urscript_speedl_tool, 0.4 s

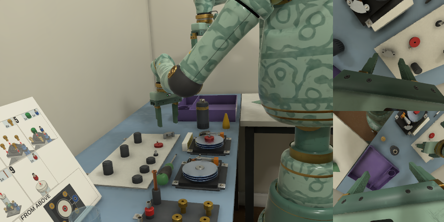R 153 85 1188, -1 100 -3, -75 -2 -66, 110. L -18 316 1042, 0 100 0, -86 0 -50, 57. Base. Camera 380, -2 25 97, 100 7 0

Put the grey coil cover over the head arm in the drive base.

speedl(in_tool([0.000, 0.000, 0.000, 0.00, 0.00, 0.00]), a=5) # right
rq_move(0) # right
speedl(in_tool([0.000, 0.000, 0.082, -0.01, -0.01, 0.00]), a=5) # left
rq_move(122) # left
set_base([0.000, 0.000, 0.000])
